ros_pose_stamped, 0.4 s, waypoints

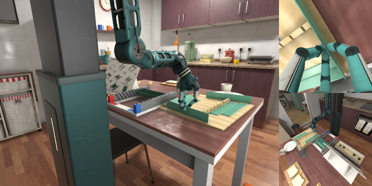R 395 -55 48, 0 0 -100, -45 89 0, 0, tips 0 -5 152, 10 6 151, -6 3 152. Base. Camera -252 -448 322, 64 73 -26, 75 -66 -2
pose: {position: {x: 0.3950, y: -0.0545, z: 0.0476}, orientation: {x: -0.232, y: 0.973, z: 0.002, w: 0.002}}
gripper: {position: 0.0000}
thumb: {thumb_x: 0.0000, thumb_y: -0.0053, thumb_z: 0.1520}
index: {index_x: 0.0101, index_y: 0.0058, index_z: 0.1514}
middle: {middle_x: -0.0059, middle_y: 0.0034, middle_z: 0.1515}
base: {forward: 0.0000, left: 0.0000, turn_left: 0.000}

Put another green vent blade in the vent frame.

pose: {position: {x: 0.3953, y: -0.0545, z: 0.0804}, orientation: {x: -0.232, y: 0.973, z: 0.002, w: 0.002}}
gripper: {position: 0.0255}
thumb: {thumb_x: 0.0000, thumb_y: 0.0177, thumb_z: 0.1358}
index: {index_x: -0.0177, index_y: -0.0105, index_z: 0.1292}
middle: {middle_x: 0.0215, middle_y: -0.0122, middle_z: 0.1278}
